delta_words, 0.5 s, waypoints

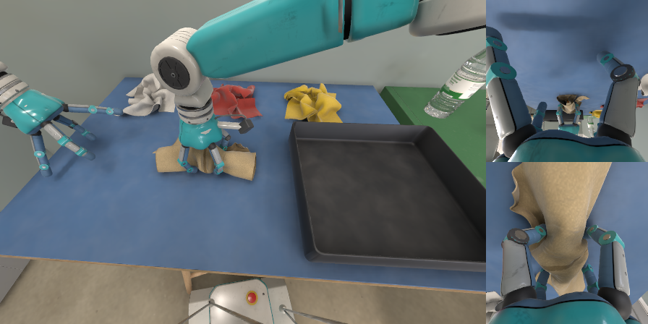R -82 330 265, -1 100 -1, -77 -1 -64, 63, tips 0 -42 123, 35 0 124, 0 34 123, -35 0 124. L -340 298 284, 46 89 -4, -56 33 76, 110, tips 0 62 123, 96 0 109, 0 -61 123, -96 0 109. Base. Head -9 52. Camera 343, 0 79 62, 100 0 0

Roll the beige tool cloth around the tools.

R right 1 down 1 tipaway 0 open 48t500479499i528500499m500528499r470500499 L right 1 up 1 near 1 cw 1 close 1t500499500i500500500m500500500r500500500 B499500500
